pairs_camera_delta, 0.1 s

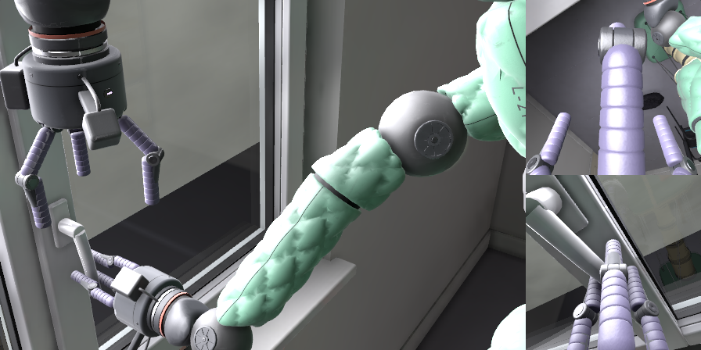R -248 138 888, -81 -27 52, 59 -40 70, 28. L -164 24 598, 1 88 47, 59 -38 71, 102. Camera 1727, 0 -88 -47

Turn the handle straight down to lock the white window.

R: position x=-14 y=+6 z=-15 rotation rx=-7.8 ry=-3.5 rz=+4.6 grip=-28 | L: position x=-1 y=+1 z=+0 rotation rx=+0.1 ry=+0.0 rz=+0.0
